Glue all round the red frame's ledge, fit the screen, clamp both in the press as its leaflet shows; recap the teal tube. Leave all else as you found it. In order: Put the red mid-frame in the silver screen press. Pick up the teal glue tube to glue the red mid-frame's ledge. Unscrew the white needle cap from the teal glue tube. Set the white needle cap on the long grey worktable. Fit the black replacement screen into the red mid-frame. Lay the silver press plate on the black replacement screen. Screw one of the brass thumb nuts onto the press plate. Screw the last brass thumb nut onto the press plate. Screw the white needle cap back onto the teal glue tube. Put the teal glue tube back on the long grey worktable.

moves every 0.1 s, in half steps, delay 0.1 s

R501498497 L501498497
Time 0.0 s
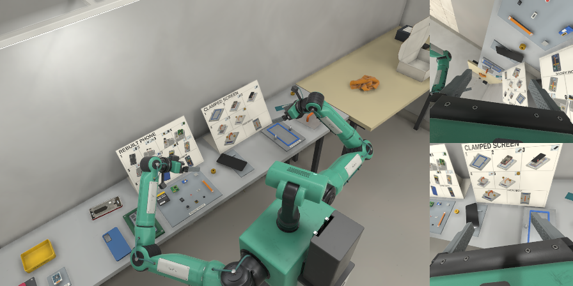C545 R553768558437565543559504581110e647803521 L444783496565562544428532562110e401803396

R501494497 L501496497
R501486497e500486500 L501488497e501490502
R500474496e500474500 L500476496e501478502
R500464496e500464500 L500464496e500466500
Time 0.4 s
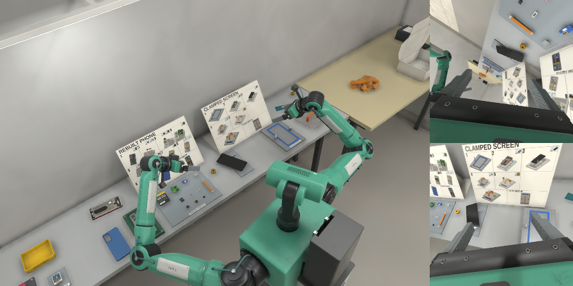C545 R553766558437565543559504581110e647802521 L444781496565562544428532562110e401802396

R501454497e501456502 L500456496e501458502
R501444497e501446502 L499446498e500452504
R501448497e501448502 L499446498e501452506
R500458496e500458500 L501456497e502460503
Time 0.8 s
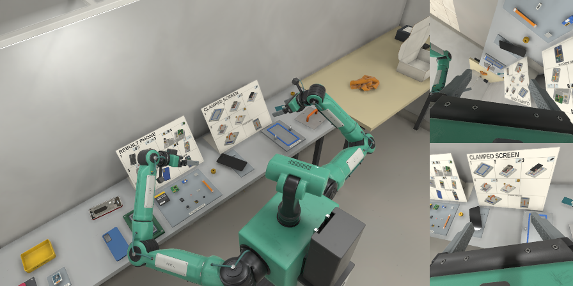C545 R553756558437565543559504581110e647792521 L443771496565562544428532562110e401793396

R500456496e500458500 L501458497e501460502
R501454497e500454500 L501456497e501458502
R501454497e500454500 L500454496e501456502
R500454496e500456500 L500454496e501456502
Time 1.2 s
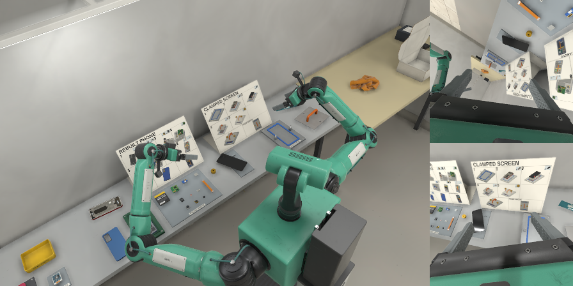C545 R553747558437565543559504581110e647783521 L443762496565562544428532562110e401784397

R500454496e500454500 L501454497e501456502
R501456497e500456500 L501456497e501458502
R501456497e500456500 L501456497e501458502
R501454497e500454500 L501454497e501456502
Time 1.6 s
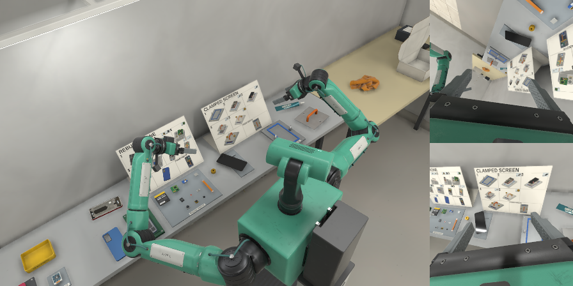C545 R553738558437565543559504581110e647773521 L444753496565562544428532562110e401774397

R500452496e500452500 L500454496e501456502
R500452496e500452500 L500454496e501456502
R500452496e500452500 L500452496e501454502
R499452498e500454500 L501454497e501454502
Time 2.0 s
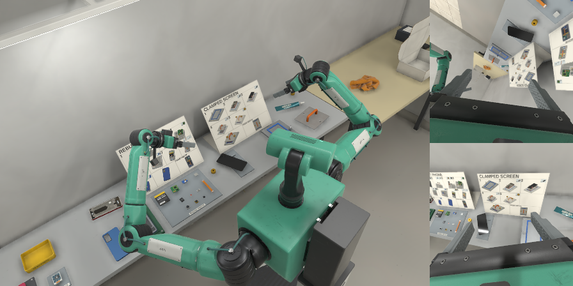C545 R553728558437565543559504581110e647764521 L443743496565562544428532562110e401765396

R501458497e500458500 L501460497e500458500
R501468497e501468497 L501470497e502468499
R500482496 L500480496e502482499
hold
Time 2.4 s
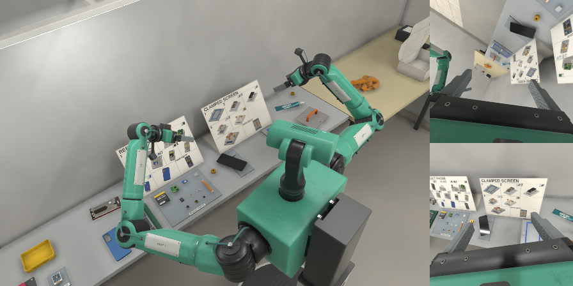C545 R553721558437565543559504581110e647755521 L444736496565562544428532562110e401756396

hold
hold
hold
hold
L487498489501494502500
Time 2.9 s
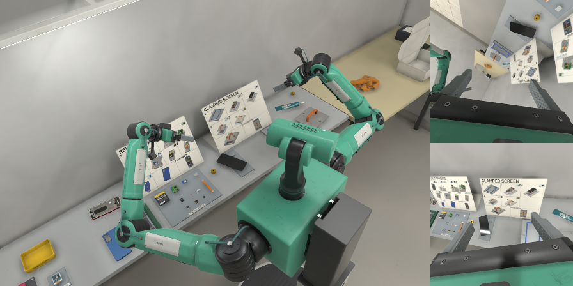C545 R553720558437565543559504581110e647755521 L444735496565562544428532562110e401755396

L469500478499484503500
L443500461498470505500
L423500445500460509500
L407502433500454512500
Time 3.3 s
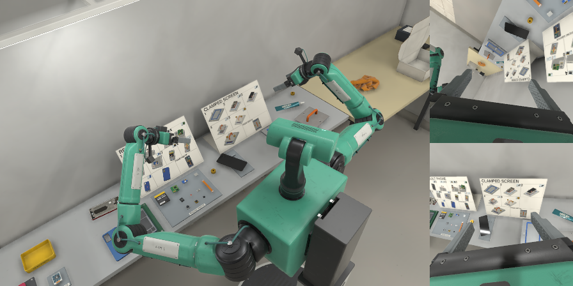C545 R553720558437565543559504581110e647755521 L437735492558564551421531552110e398755388

L401502430497450511500
L398502429496448509500
L397504427496446509500
L397504427494448510500
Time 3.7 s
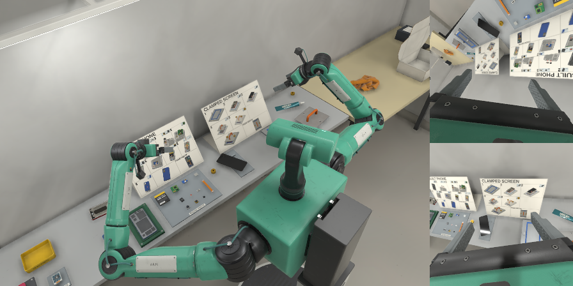C545 R553720558437565543559504581110e647755521 L416736478531568567405525519110e394753365

R501496497 L398502424492448511500
L398502424491448509500
L399504422493448508500
L399504422491448508500
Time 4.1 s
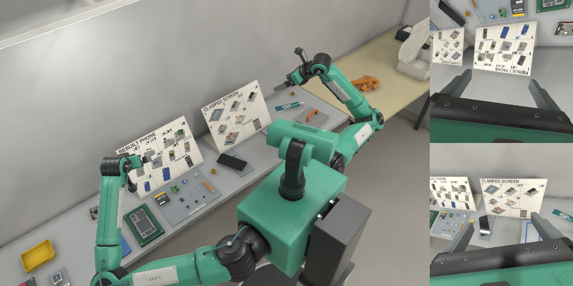C545 R553720558437565543559504581110e647755521 L396737464502572570403518485110e394749347

L398502420490448506500
L398502420490446506500
L401504418490446506500
L403502417489448504500
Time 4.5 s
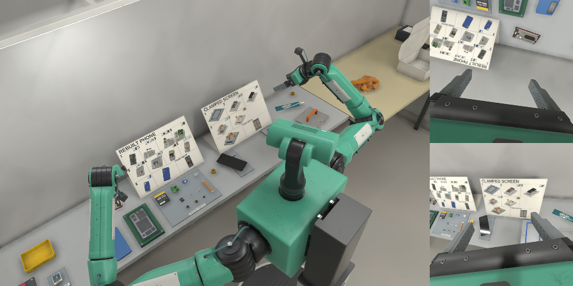C545 R553720558437565543559504581110e647755521 L371738446470576558418511443110e396745335

L403502417488448502500
L408502421489450501500
L418502427489454501500
L440502446492466502500
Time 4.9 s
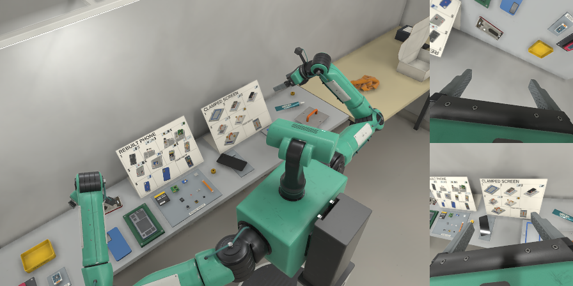C545 R553720558437565543559504581110e647755521 L350739428450579536446504416110e397743330

L464500468494478501500
L484498484
hold
hold
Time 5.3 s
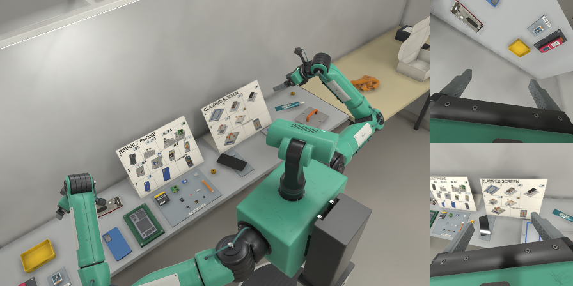C545 R553720558437565543559504581110e647755521 L341739420445580523462500407110e397742331

hold
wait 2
L503498498
hold
hold
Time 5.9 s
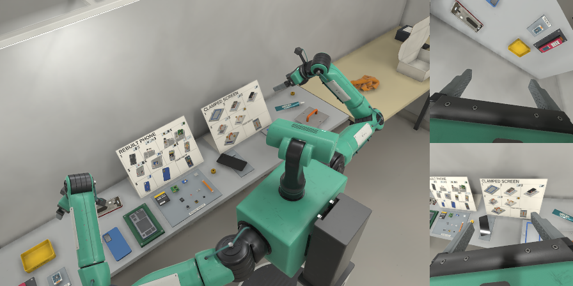C545 R553720558437565543559504581110e647755521 L341739420445580523462500408110e397742331

hold
L507506505500506500500
L517516514499516498492
L532532528498532497500
L545548539498548497485
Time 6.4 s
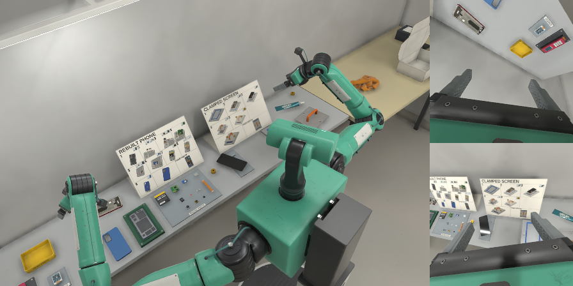C545 R553720558437565543559504581110e647755521 L343741422446580525457500410108e397743330

L555560549497558495500
L560564554496562493500
L564566556495564496500
L563568554495566496500
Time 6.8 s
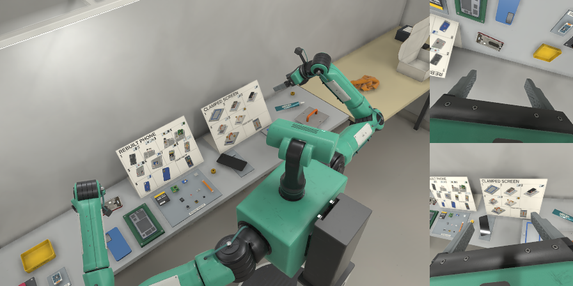C545 R553720558437565543559504581110e647755521 L352751431460583540429499430093e398747328

L563568552494566497500
L563568552494566497500e494522531
L562568550494566497500
L564564549493564499500
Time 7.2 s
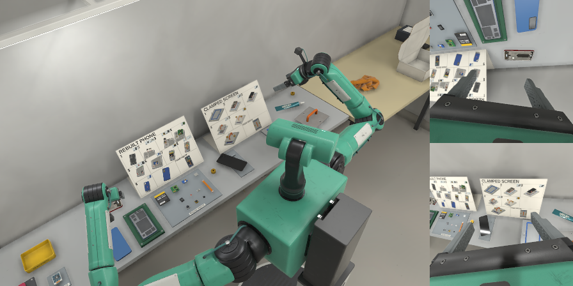C545 R553720558437565543559504581110e647755521 L367769444488586549403499477093e398752332

L563566547494564501500
L563566547494566501500
L560568546494566501500
L560566546492566502500
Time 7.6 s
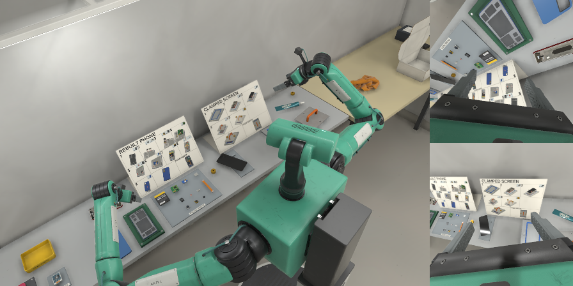C545 R553720558437565543559504581110e647755521 L380783455511589545403499526093e396759343

L559568545493564504500
L558564543496564505500
L554562539496560505500
L546554534496552505500
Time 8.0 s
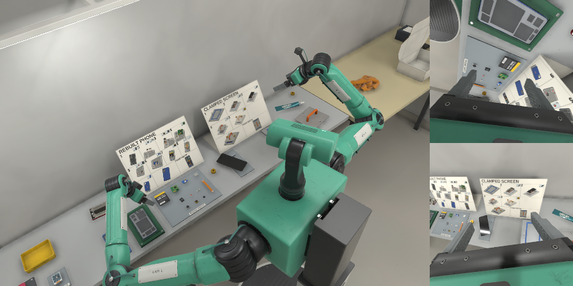C545 R553720558437565543559504581110e647755521 L393798465528591530427500568093e397765359

L533538523497538504500
L521522513499524503500
L509508504
L502500499500502500500
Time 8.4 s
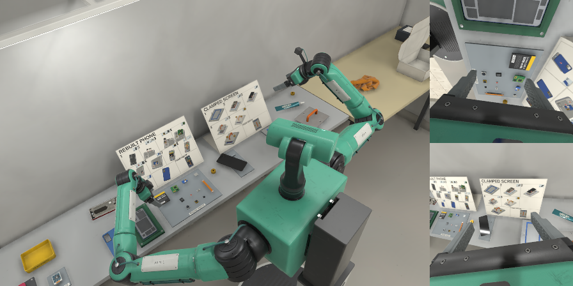C545 R553720558437565543559504581110e647755521 L401807471533593519450500587093e398768369

L498498497500500500500
hold
hold
B504505500
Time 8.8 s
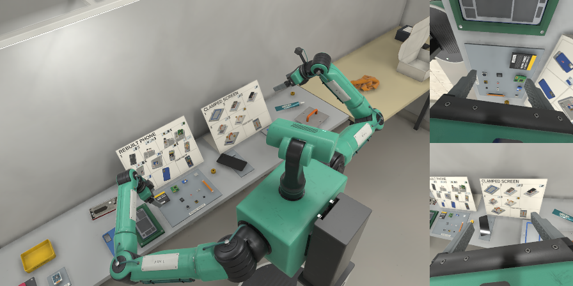C545 R553720558437565543559504581110e647755521 L401808471533593518451500587093e398768370

L501498497 B511514500
B519524500
B526533500
B532540500
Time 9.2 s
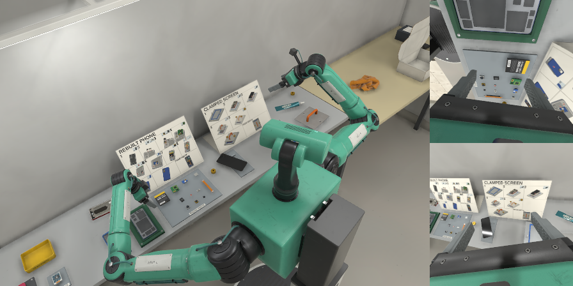C545 R547720557436564543559504581110e641754520 L395807471532593518451500587093e391768369

B536546500
B539549500
B540550500
B540550500
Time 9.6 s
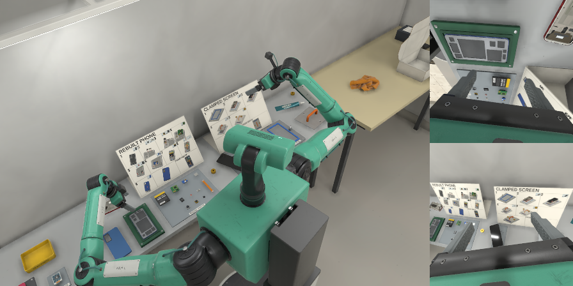C545 R522720554437565543559504581110e616754517 L370808467533593519451500587093e367768366

B538547500
B534542500
B528536500
B522528500
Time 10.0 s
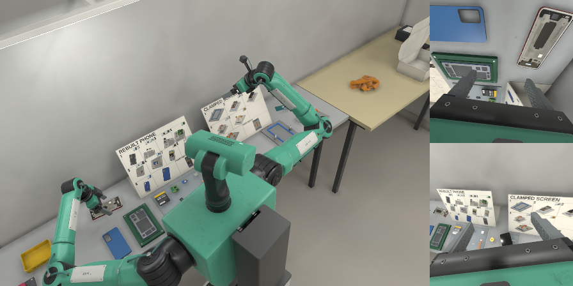C545 R493720550437565543559504581110e591755513 L341808464533593519451500587093e342768363

B515518500
B507509500
hold
hold
